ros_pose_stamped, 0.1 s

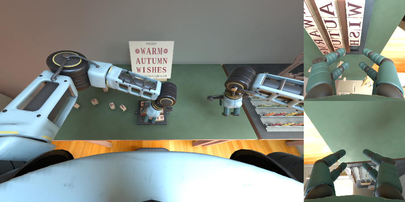R 342 -382 118, -4 -39 -92, 99 -12 1, 39, tips 18 -27 131, 19 27 131, -19 28 131, -19 -27 131. L 323 28 76, 1 39 -92, -100 -1 -2, 38, tips 18 26 131, 19 -29 131, -19 -21 130, -19 20 129. Base. Head 0 60. Camera 120 -3 583, 50 0 -87, 0 -100 0
right_pose: {position: {x: 0.3419, y: -0.3822, z: 0.1180}, orientation: {x: 0.734, y: 0.649, z: -0.146, w: 0.133}}
right_gripper: {position: 0.0386}
right_thumb: {thumb_x: 0.0184, thumb_y: -0.0274, thumb_z: 0.1308}
right_index: {index_x: 0.0186, index_y: 0.0274, index_z: 0.1313}
right_middle: {middle_x: -0.0186, middle_y: 0.0277, middle_z: 0.1313}
right_ring: {ring_x: -0.0186, ring_y: -0.0274, ring_z: 0.1308}
left_pose: {position: {x: 0.3227, y: 0.0282, z: 0.0758}, orientation: {x: -0.697, y: 0.689, z: 0.136, w: 0.145}}
left_gripper: {position: 0.0381}
left_thumb: {thumb_x: 0.0183, thumb_y: 0.0257, thumb_z: 0.1312}
left_index: {index_x: 0.0186, index_y: -0.0286, index_z: 0.1307}
left_middle: {middle_x: -0.0186, middle_y: -0.0207, middle_z: 0.1296}
left_ring: {ring_x: -0.0186, ring_y: 0.0197, ring_z: 0.1292}
base: {forward: 0.0000, left: 0.0000, turn_left: 0.000}
head: {pan: -0.001, tilt: 1.050}

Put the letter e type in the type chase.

right_pose: {position: {x: 0.3420, y: -0.3819, z: 0.1182}, orientation: {x: 0.734, y: 0.649, z: -0.146, w: 0.134}}
right_gripper: {position: 0.0394}
right_thumb: {thumb_x: 0.0184, thumb_y: -0.0275, thumb_z: 0.1307}
right_index: {index_x: 0.0186, index_y: 0.0283, index_z: 0.1313}
right_middle: {middle_x: -0.0186, middle_y: 0.0274, middle_z: 0.1314}
right_ring: {ring_x: -0.0186, ring_y: -0.0272, ring_z: 0.1307}
left_pose: {position: {x: 0.3301, y: 0.0752, z: 0.0874}, orientation: {x: -0.738, y: 0.645, z: 0.146, w: 0.137}}
left_gripper: {position: 0.0391}
left_thumb: {thumb_x: 0.0183, thumb_y: 0.0279, thumb_z: 0.1311}
left_index: {index_x: 0.0186, index_y: -0.0274, index_z: 0.1307}
left_middle: {middle_x: -0.0186, middle_y: -0.0260, middle_z: 0.1311}
left_ring: {ring_x: -0.0186, ring_y: 0.0267, ring_z: 0.1312}
head: {pan: 0.001, tilt: 1.049}
